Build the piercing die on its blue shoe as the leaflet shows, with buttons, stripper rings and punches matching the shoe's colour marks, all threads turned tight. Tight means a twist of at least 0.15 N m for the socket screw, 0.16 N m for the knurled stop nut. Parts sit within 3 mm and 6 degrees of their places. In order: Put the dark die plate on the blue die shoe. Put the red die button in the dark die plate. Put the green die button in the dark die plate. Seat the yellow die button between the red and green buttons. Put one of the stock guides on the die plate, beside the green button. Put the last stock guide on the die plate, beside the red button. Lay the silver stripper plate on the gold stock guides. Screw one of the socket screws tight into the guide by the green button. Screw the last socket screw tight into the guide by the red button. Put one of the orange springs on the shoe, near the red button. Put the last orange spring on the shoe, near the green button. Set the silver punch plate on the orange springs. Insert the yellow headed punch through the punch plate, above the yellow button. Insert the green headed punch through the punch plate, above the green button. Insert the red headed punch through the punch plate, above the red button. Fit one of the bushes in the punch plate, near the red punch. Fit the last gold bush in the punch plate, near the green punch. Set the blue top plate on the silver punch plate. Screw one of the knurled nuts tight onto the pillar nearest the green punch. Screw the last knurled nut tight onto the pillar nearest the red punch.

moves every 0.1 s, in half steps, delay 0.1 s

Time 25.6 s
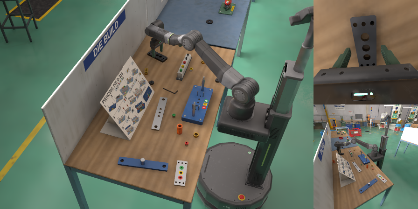C545 R495863737499600500435500424076e548782663

R499526497
R501514498
R502504497
R502500497
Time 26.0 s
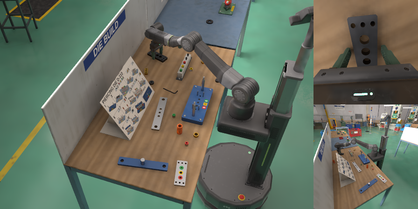C545 R495868737499600500435500424076e547785664

hold
hold
R501498498500498500460
R501498498500498500460
R501498498500500500460
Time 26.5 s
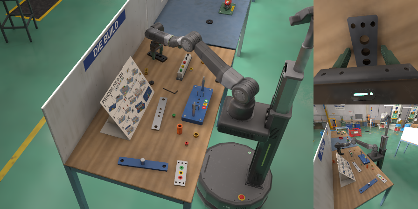C545 R495869737499600500436500424076e547785664

hold
R502498497500500500460
R502496497500500500460
R502496497500500500490
R502496497500500500490
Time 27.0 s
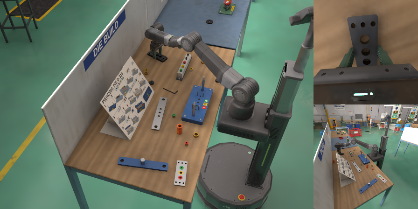C545 R495869737499600500435500424056e547785664

R502488497500500500490
R502474497
R508456482500504500500
R523442455502512501500
R536440428502518501500
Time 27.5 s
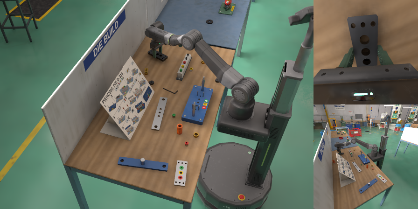C545 R496864735499600500433500425056e548781662

R542450413500522500500
R543462407498524499500
R544468406498526499500
R547466405500526500500
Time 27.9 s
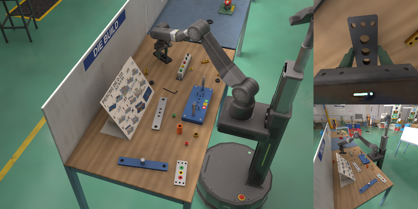C545 R506855714499600500420500440056e557753648

R547466405500524500500
R546466407500524500500
R546468407498524499500
R546468407498526499500
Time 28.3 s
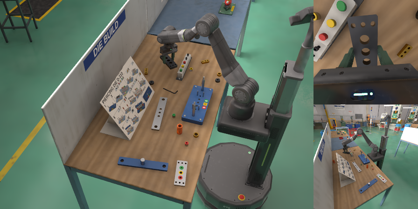C545 R515850696499600501411499454056e564740638

R544468406500526500500
R544466406500524500500
R546466407498524499500
R546468407498524499500
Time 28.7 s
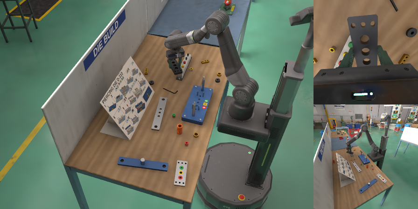C545 R526843673499600501403499475056e577726621

R546470407500524500500
R546468407500524500500
R546468407498526499500
R544468406498526499500
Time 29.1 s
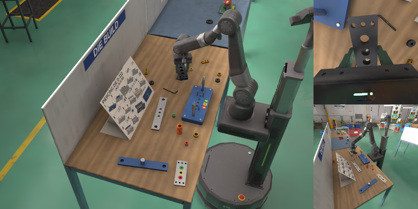C545 R536838653500600501400500494056e590718607

R544468406500524500500
R546468407499524502500
R545468408499524502500
R545472408498524499500
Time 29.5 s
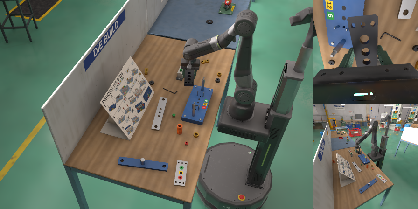C545 R546832632499600501401499513056e608713596

R545478408498524499500
R539506419500522500500
R528550438500516500500
R517574457498512499500
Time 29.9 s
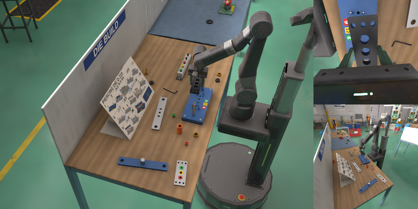C545 R555835615499600501404499529056e618712593

R512572470498508499500
R509556480498504499500
R504538489500502500500
R500520496
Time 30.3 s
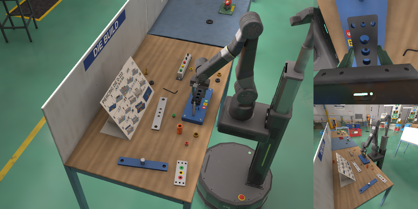C545 R557848610500600500406499533056e608713593

hold
hold
hold
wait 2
R501496503
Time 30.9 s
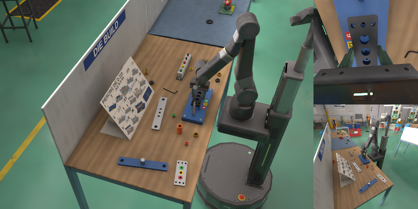C545 R557850610499600501406499533056e604714593

hold
R499496502
hold
hold
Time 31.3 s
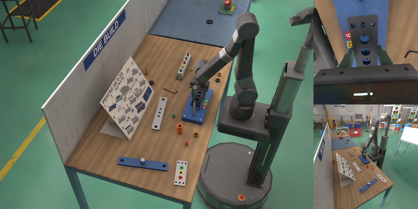C545 R556851610499600501406499533056e603714593

R504492500
R508490502
R505494503
R502500501
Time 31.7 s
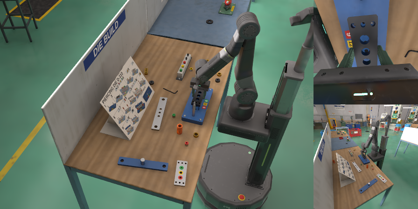C545 R557850611499600501406499533056e604714593

R500504500
R500506500
R503508499
R503512499
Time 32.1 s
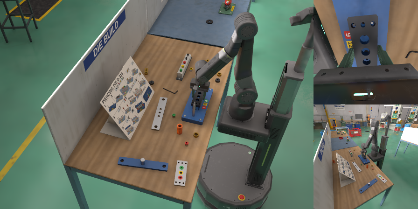C545 R557853611499600501406499533056e601714593

R502516501
R500520500
R500520500
R500518500
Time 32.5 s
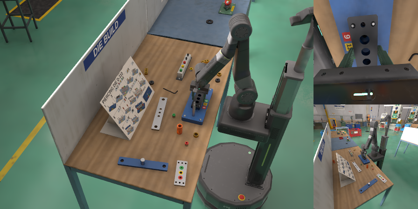C545 R557857611499600501406499533056e595715593

R502514501
R503508499
hold
hold
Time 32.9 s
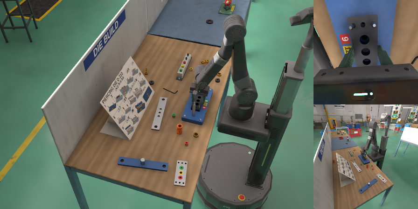C545 R557861611500600501406499533056e589717593

R500496500
hold
R500500500500500500512
hold
hold
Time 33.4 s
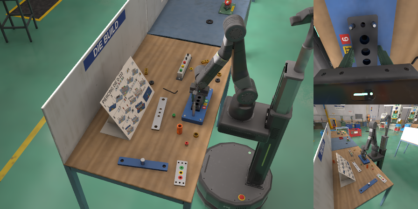C545 R557861611500600501406499533066e588717593

hold
R502496501
R502476501
R500452496500500500470
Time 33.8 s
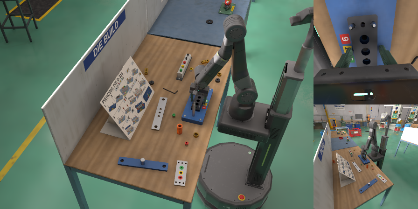C545 R557860611500600501406500533068e589717593

R496434479
R489428459
R483428440
R480432429
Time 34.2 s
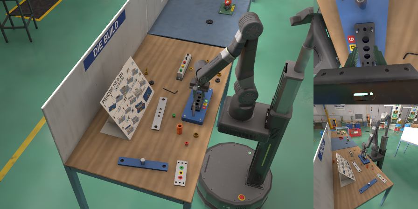C545 R555844603500600501406499533038e611713591

R478434425
R477440423
R474460416
R472484411
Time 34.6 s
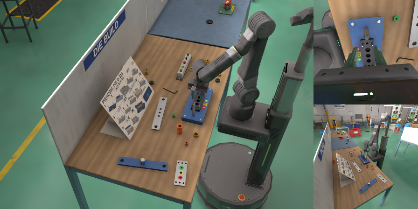C545 R550832586499600501406499533038e619712592

R471516410
R470544414
R473558418
R475560419497502501500
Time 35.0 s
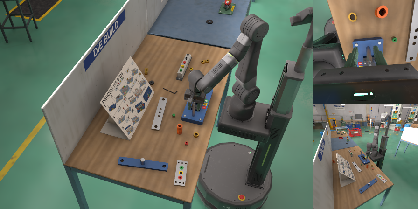C545 R544837569500600501406499533038e610713587

R475560419
R473560418
R475560419
R475558422
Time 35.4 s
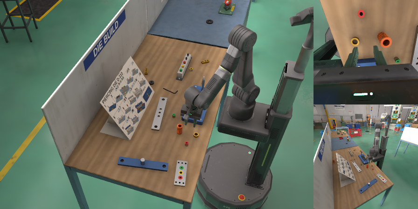C545 R538851549500600501406499534038e591719569

R478552430
R482544442
R487534458
R492524473
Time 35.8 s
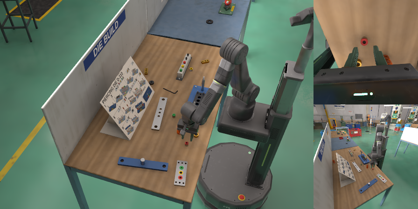C545 R534860536500600501406499534038e583725559

R496512486
hold
hold
hold
hold
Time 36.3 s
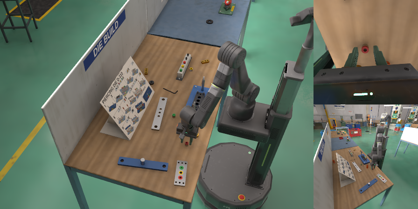C545 R533863533499600500406499534038e581727555

hold
R502498504
hold
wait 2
R502508504
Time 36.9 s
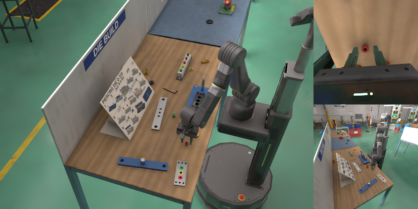C545 R534863534499600500406499534038e581727555

R504516505
hold
R502502501
hold
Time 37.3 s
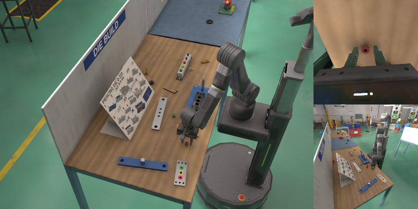C545 R534865534499600500406499534038e579728554

hold
R500498500500500500462
hold
hold
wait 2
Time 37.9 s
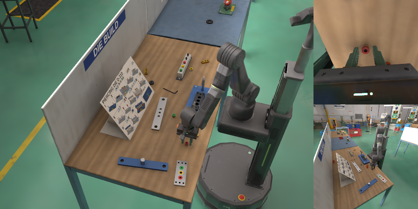C545 R534865534500600500406499534023e579728554

hold
R501494503
R501484503
R506466515
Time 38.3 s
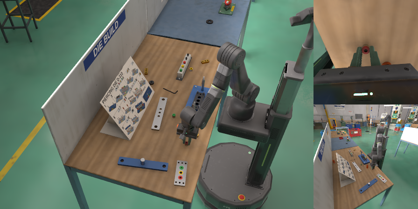C545 R534863534499600500406499534019e580727555

R513444535
R519432556
R522432575
R524436580
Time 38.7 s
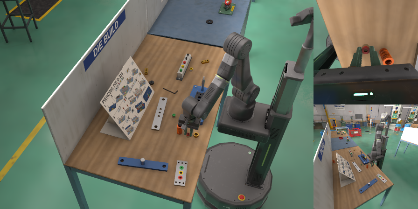C545 R537852543499600500406499534019e588721564

R525438581
R525440581
R524440583
R524440583
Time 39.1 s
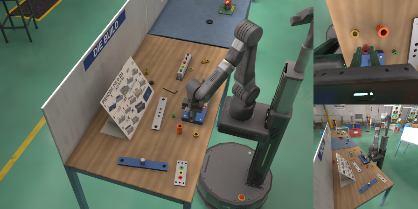C545 R542839560499600500406499534019e602715580

R524438583
R525448585
R527466591
R526500588
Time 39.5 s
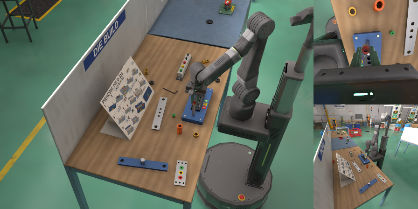C545 R548826581499600500406499534019e622712593

R523542577
R517570567
R514582561
R513580554
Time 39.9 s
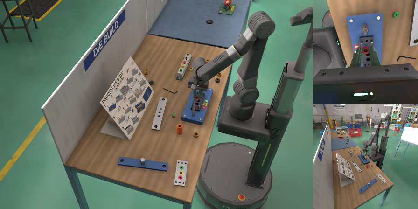C545 R553839597500600500406500534019e615712591

R510570543
R508554530
R505540516
R503526506
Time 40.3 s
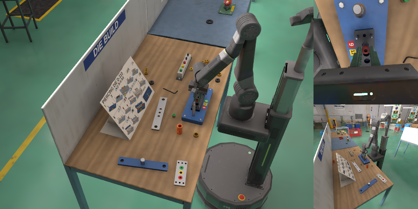C545 R554850603500600500406500534019e604714591

hold
hold
hold
hold
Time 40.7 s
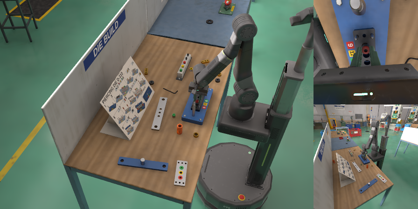C545 R554853604500600500406499534019e600714591

hold
R498500499
hold
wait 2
R503498499
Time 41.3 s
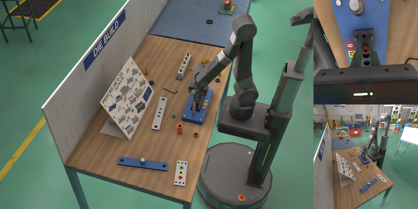C545 R554853604500600500406499534019e599714591

R504500498
R504504498
R502510501
R502512501
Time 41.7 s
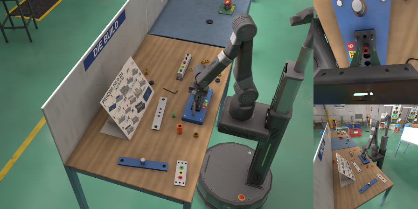C545 R555854603499600500406499534019e598715590

R500514500
R500520500
R502524501
R502526501
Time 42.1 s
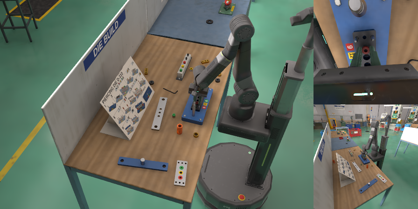C545 R554856603499600500406499534019e596715590

R502528501
R502528501
R502524501
R500524500
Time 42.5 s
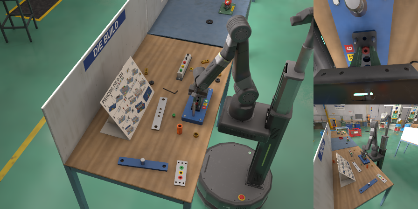C545 R555858603499600500406499534019e592716590

hold
hold
R500514500
R502508501500500500513
R502506501
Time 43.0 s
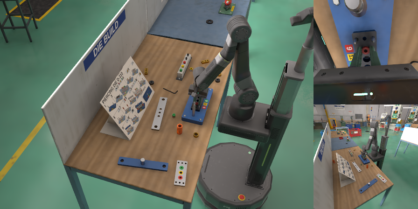C545 R555858603500600500406500534019e593716590

hold
hold
R505502498
R505486498
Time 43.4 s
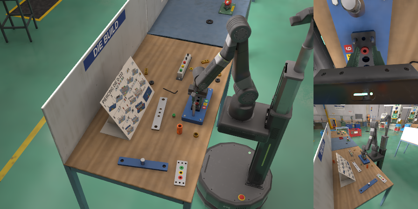C545 R554858604499600500406499534031e593716590

R501466498500500500507
R482458492
R461462483
R440476473
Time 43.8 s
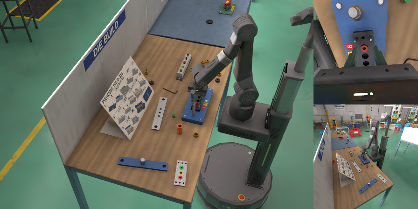C545 R552851602499600500406499534038e600714590

R425494467
R420506466
R420512466
R426526468
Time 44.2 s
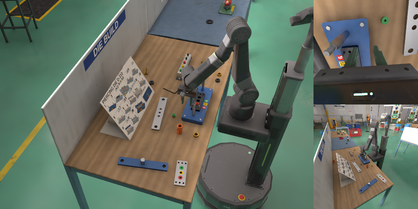C545 R533850594500600500406500534038e588717587

R432538471
R444544477
R457542483
R470532488
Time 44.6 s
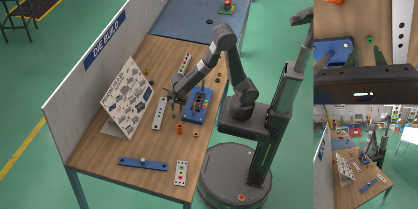C545 R521859589500600500406500534038e572724582

R482522492
R491510495
hold
hold
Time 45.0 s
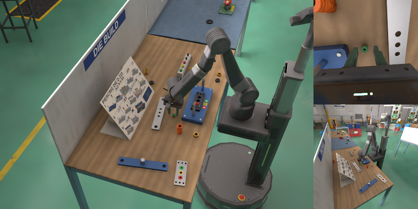C545 R518862587500600500406500534038e568726581

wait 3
R503500502
hold
R503498502
hold
hold
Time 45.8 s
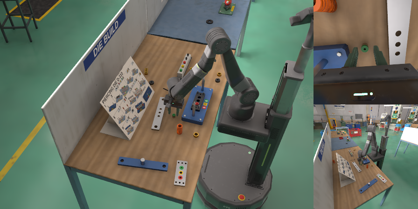C545 R518862588500600500406500534038e569726581

R504508500
R504514500
R504512500
R503508502
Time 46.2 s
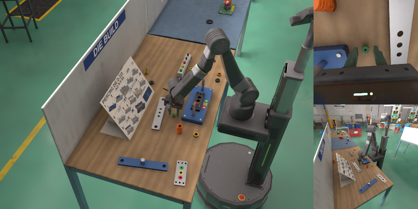C545 R518864587500600500406500534038e567727581

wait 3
R503498499500500500462
hold
R502500501
hold
hold
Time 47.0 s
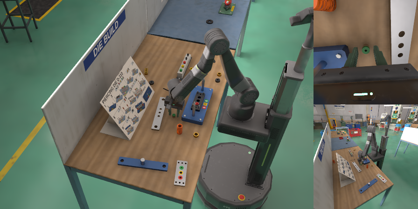C545 R519865588500600500406500534038e567727581

hold
hold
hold
R502492501
R502482501
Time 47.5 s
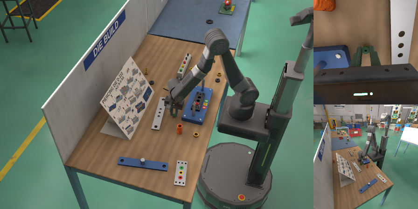C545 R519865588500600500406500534019e567727581

R514464508
R535444524
R557438541
R572450552
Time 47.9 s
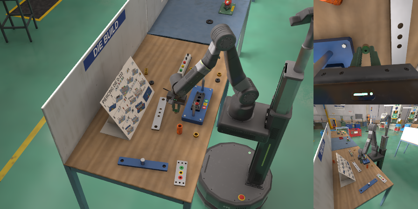C545 R523856591499600500406499534019e575723583

R579466559
R585478562
R586488563
R588496564
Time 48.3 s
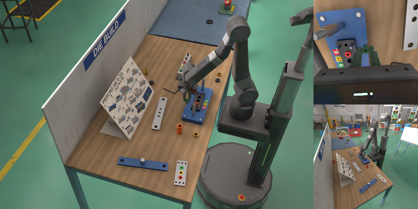C545 R541849604499600500406499534019e592716590

R579502559
R568506550
R548514536
R529520521
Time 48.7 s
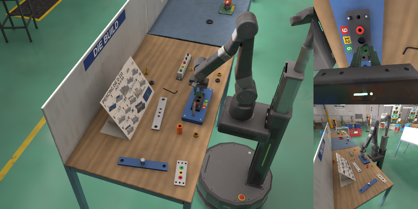C545 R557850616499600500406499534019e603714594

R513518510
hold
hold
hold
